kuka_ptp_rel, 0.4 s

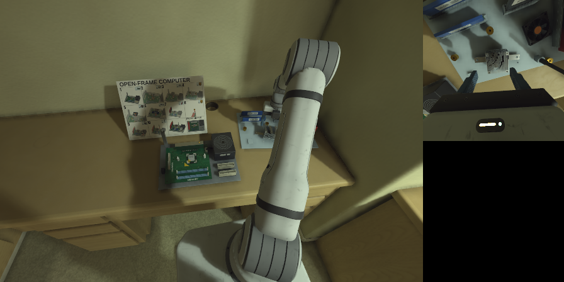R joints 27 47 88 0 45 -4, 597 -278 107, -1 0 -100, -39 -92 0, 73. Torso joints 514. Camera -1 136 778, 63 -12 -77, -19 -98 0

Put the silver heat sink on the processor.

PTP_REL {A1 0.82, A2 2.16, A3 -1.61, A4 -0.05, A5 -0.71, A6 -0.19}
